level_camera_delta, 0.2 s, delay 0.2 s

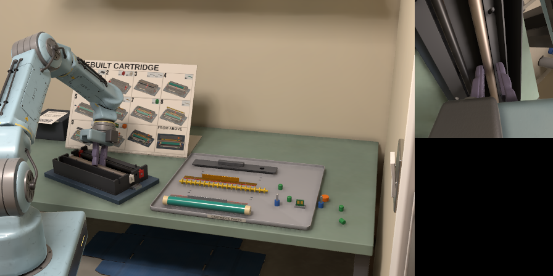R -322 697 1555, -6 83 -55, -52 -50 -69, 20. Base. Camera 1529, -1 37 93, 100 2 0

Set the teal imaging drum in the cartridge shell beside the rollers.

R512462495503499501512 B500500500
